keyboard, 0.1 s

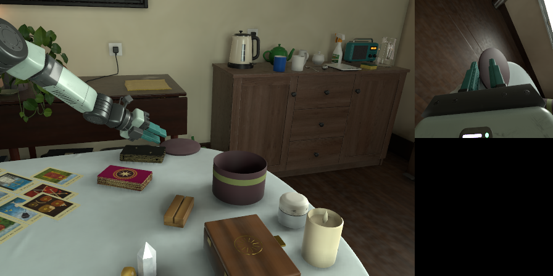R -146 417 1041, 74 53 42, 64 -74 -20, 25. Camera 446, 1 37 93, 100 -3 0

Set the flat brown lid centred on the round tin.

> d4 f4 w2 z17
